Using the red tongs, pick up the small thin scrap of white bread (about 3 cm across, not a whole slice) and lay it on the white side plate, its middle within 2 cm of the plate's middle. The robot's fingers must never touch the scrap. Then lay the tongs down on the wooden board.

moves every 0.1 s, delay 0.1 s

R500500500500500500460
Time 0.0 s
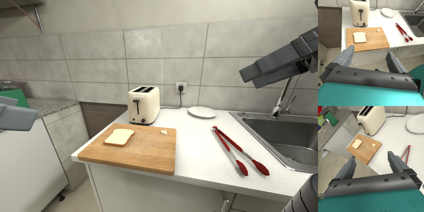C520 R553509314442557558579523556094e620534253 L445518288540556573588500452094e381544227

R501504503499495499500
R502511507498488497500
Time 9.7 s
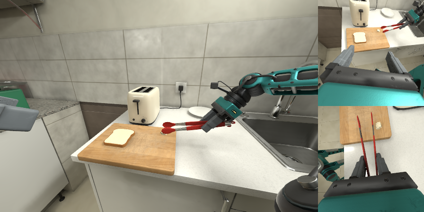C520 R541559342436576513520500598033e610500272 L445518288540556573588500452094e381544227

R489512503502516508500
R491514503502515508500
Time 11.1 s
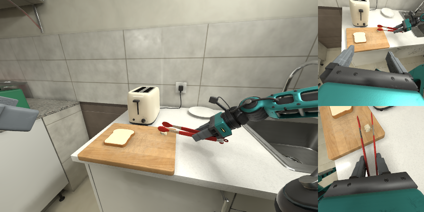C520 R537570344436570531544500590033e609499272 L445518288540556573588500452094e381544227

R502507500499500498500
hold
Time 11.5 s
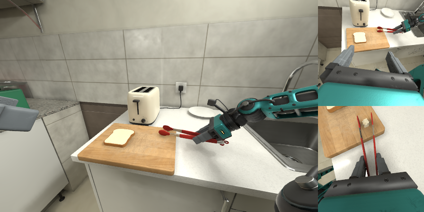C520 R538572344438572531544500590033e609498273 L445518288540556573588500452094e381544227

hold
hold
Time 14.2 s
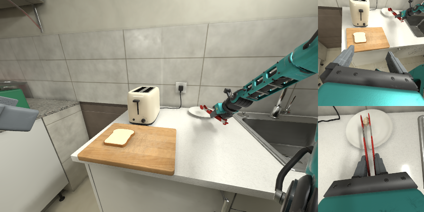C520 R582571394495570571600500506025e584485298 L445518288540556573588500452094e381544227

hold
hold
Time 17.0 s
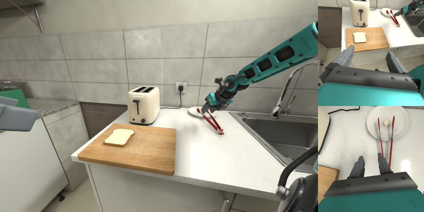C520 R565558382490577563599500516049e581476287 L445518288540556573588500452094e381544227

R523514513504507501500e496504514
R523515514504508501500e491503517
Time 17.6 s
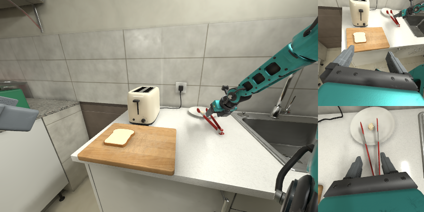C520 R577567389498572569600500502054e578479296 L445518288540556573588500452094e381544227

hold
R500501500
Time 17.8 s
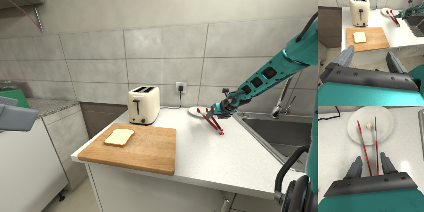C520 R578570389498572570600500502054e577480297 L445518288540556573588500452094e381544227

hold
hold
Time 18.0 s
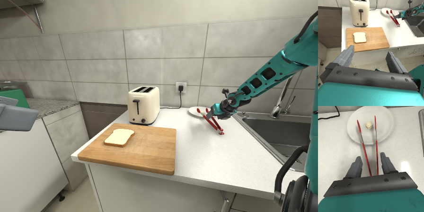C520 R578570390498572570600500502054e577480297 L445518288540556573588500452094e381544227

R500501500
R501508501
R501515502
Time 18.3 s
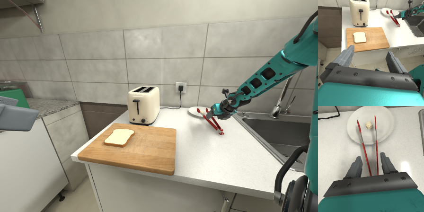C520 R578570390498572570600500502054e577481299 L445518288540556573588500452094e381544227

R500517503
R500515502
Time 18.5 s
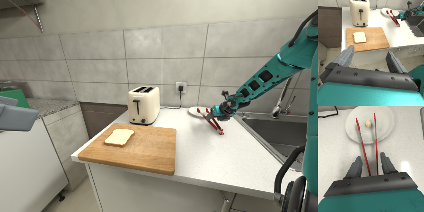C520 R578574390498572569600500502054e576482301 L445518288540556573588500452094e381544227

R500512501499501500500
R500509500
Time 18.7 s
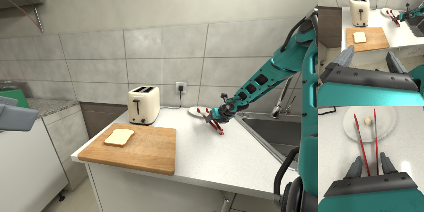C520 R578577391499572569600500502054e575483304 L445518288540556573588500452094e381544227

R500505500500500500500
hold
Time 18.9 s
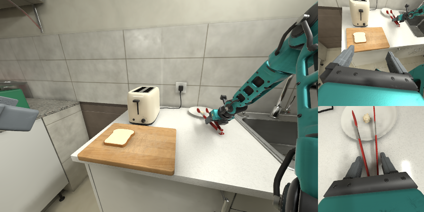C520 R578579391499572569600500501054e575484304 L445518288540556573588500452094e381544227

hold
R500500500500500500477
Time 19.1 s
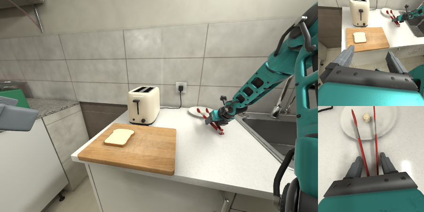C520 R578579391499572569600500502054e575484304 L445518288540556573588500452094e381544227

hold
hold
hold
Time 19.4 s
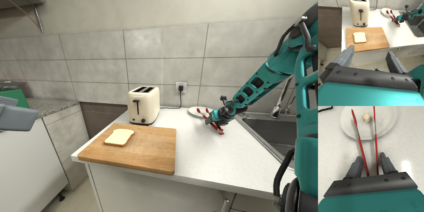C520 R578579391499572569600500502045e575484304 L445518288540556573588500452094e381544227

hold
hold
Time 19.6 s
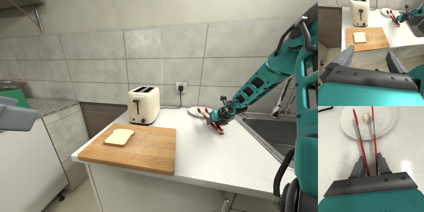C520 R578579391499572569600500502032e575484304 L445518288540556573588500452094e381544227

hold
hold
R500489500
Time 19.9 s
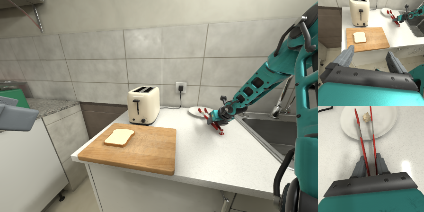C520 R578579391499572569600500502032e575484304 L445518288540556573588500452094e381544227

R500478500
R500467499500499500500
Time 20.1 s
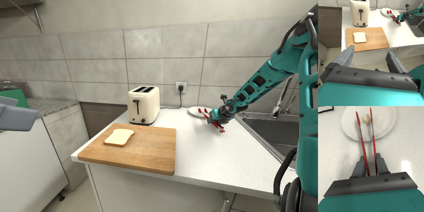C520 R578575391499572569600500502032e576482301 L445518288540556573588500452094e381544227

R497461498499498500500
R487461492498496500500
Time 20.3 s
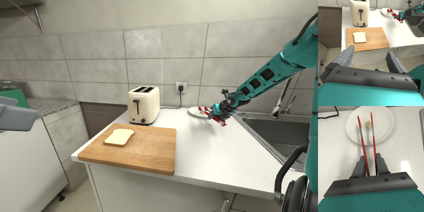C520 R578566390498573568600500503032e580480295 L445518288540556573588500452094e381544227

R474466484497494500500
R463480477497492499500
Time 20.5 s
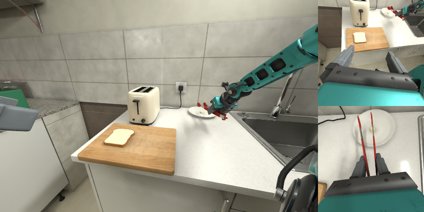C520 R572559387495575566600500508032e581477289 L445518288540556573588500452094e381544227

R456493473497491499500e499492484
R453500471496491500500e507498486
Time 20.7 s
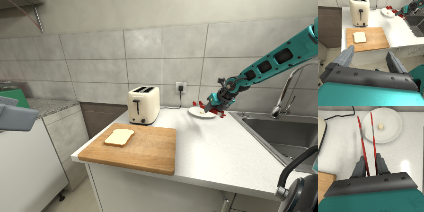C520 R562557381491576564599499515032e580475285 L445518288540556573588500452094e381544227

R453501471496491500500e507500490
R453501470495490499500e507502493
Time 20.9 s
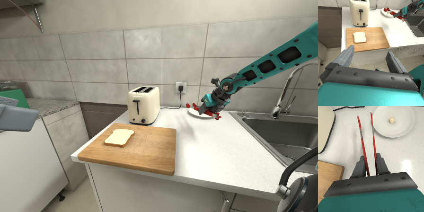C520 R552557374487578561598500521032e581475282 L445518288540556573588500452094e381544227

R453500470495490499500e510505497
R453500470496490499500e513509503
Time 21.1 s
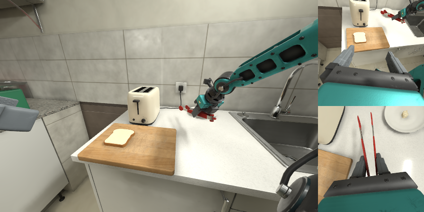C520 R542557367484581556596500529032e583475282 L445518288540556573588500452094e381544227

R454500471496490499500e513512508
R454501471496491499500e511514514
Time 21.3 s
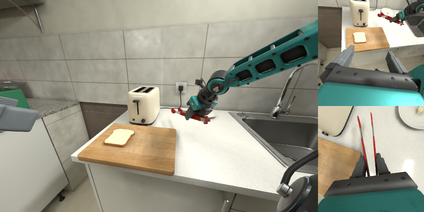C520 R531557361480583553593499536032e586478283 L445518288540556573588500452094e381544227

R455501472496492499500e508515520
R458500473496492500500e504514523
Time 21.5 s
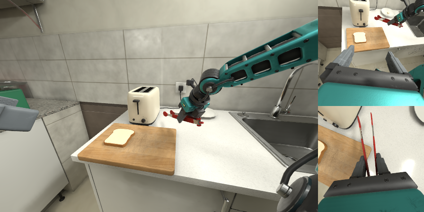C520 R521557354478585549591499541032e587481287 L445518288540556573588500452094e381544227

R461500475497493500500e499513525
R464500477498495499500e493509524
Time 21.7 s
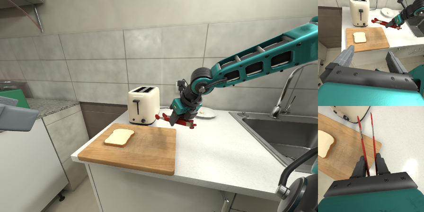C520 R512557349476586546589500546032e587483293 L445518288540556573588500452094e381544227

R466501478498496500500e487505521
R469504481e484504520
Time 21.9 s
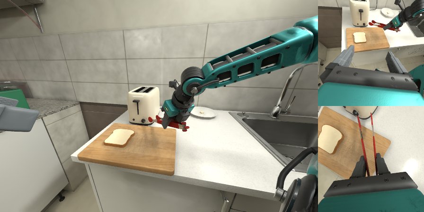C520 R505557344476587544587500549032e584484298 L445518288540556573588500452094e381544227

R474508483e483504521
R481515488e485506520
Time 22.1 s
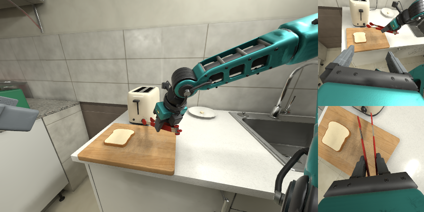C520 R499559340476587543587500549032e580485302 L445518288540556573588500452094e381544227

R487521492e487509519
R494522496e492512517
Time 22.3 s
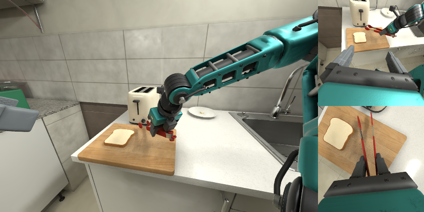C520 R496564338475587544587500549032e576487307 L445518288540556573588500452094e381544227

R498520498e495510513
R500518499e495507510
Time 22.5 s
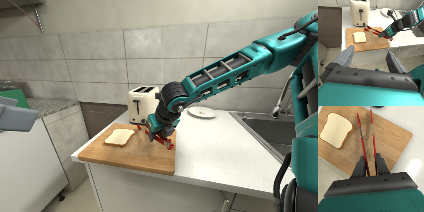C520 R495568338475587544587500549032e575489310 L445518288540556573588500452094e381544227

R500516500e495505507
R500513500
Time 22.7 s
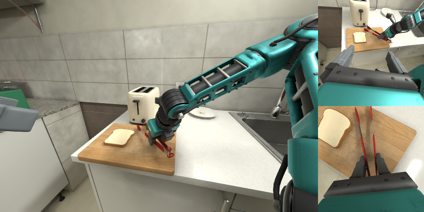C520 R495572338475587543587501549032e574490311 L445518288540556573588500452094e381544227

R500509500
R500505500
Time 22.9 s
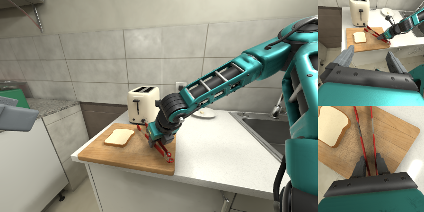C520 R495574338475587543587501549032e573490312 L445518288540556573588500452094e381544227

hold
hold
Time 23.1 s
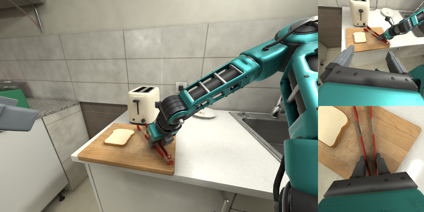C520 R495575338475587543587501549032e573491312 L445518288540556573588500452094e381544227

hold
R501500500500500500518
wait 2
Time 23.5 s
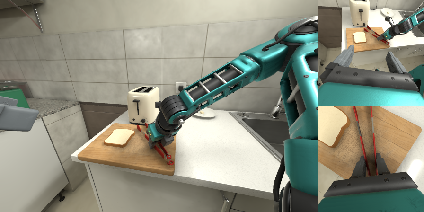C520 R495575338475587543587501549032e573491312 L445518288540556573588500452094e381544227

hold
hold
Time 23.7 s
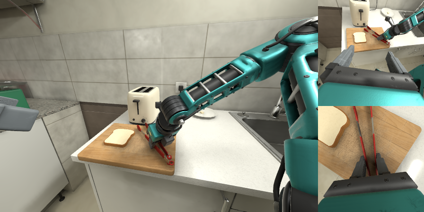C520 R495575338475587543587501549038e573491312 L445518288540556573588500452094e381544227

hold
hold
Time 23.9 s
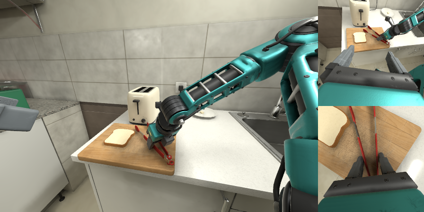C520 R495575338475587543587501549050e573491312 L445518288540556573588500452094e381544227

hold
R500494500
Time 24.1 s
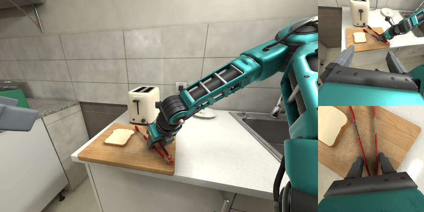C520 R495575338475587543587501549050e573491312 L445518288540556573588500452094e381544227

R500483500501500500500
R500471500504500502540
